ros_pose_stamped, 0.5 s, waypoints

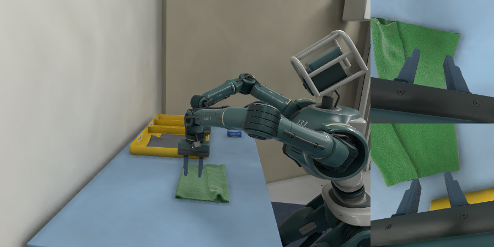R 516 -111 100, 0 1 -100, 100 0 0, 40. L 501 152 98, 1 1 -100, 100 -1 1, 40. Base. Camera 383 1144 555, 15 -95 -26, -99 -16 2
right_pose: {position: {x: 0.5160, y: -0.1107, z: 0.1000}, orientation: {x: -0.706, y: -0.708, z: -0.004, w: 0.002}}
right_gripper: {position: 0.0400}
left_pose: {position: {x: 0.5012, y: 0.1524, z: 0.0984}, orientation: {x: 0.711, y: 0.704, z: 0.007, w: 0.001}}
left_gripper: {position: 0.0403}
base: {forward: 0.0000, left: 0.0000, turn_left: 0.000}

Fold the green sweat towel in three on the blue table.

right_pose: {position: {x: 0.5082, y: -0.1100, z: 0.0252}, orientation: {x: -0.686, y: -0.728, z: -0.003, w: 0.002}}
right_gripper: {position: 0.0370}
left_pose: {position: {x: 0.4924, y: 0.1567, z: 0.0241}, orientation: {x: 0.686, y: 0.727, z: 0.007, w: 0.001}}
left_gripper: {position: 0.0373}
base: {forward: 0.0000, left: -0.0002, turn_left: 0.000}
